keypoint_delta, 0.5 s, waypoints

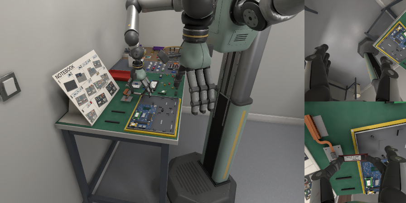R -81 548 1018, 0 100 0, 96 0 -29, 58, tips 0 -40 145, 23 79 145, 0 35 146, -23 82 144. L 102 261 470, 0 100 0, -34 1 94, 126, tips 0 76 145, 23 -74 147, 0 -74 147, -23 -74 147. Base. Camera 620, 0 52 85, 100 0 0

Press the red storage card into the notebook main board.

R525501309515500492489499509t500507499i500500500m500490498r500501500 L500500498500501501500501501 B500500500
